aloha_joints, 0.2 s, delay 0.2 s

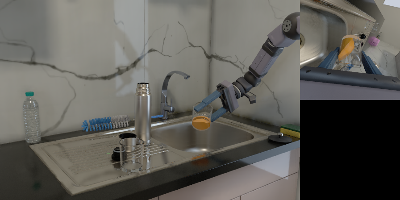R joints 60 73 67 68 68 -62, 518 -328 961, 74 44 -51, 28 49 83, 77. Torso joints 941. Camera 483 918 1286, 19 -96 -21, -98 -19 0
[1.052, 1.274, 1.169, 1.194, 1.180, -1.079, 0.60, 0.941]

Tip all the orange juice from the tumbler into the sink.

[1.089, 1.434, 0.949, 1.270, 1.347, -0.815, 0.47, 0.941]
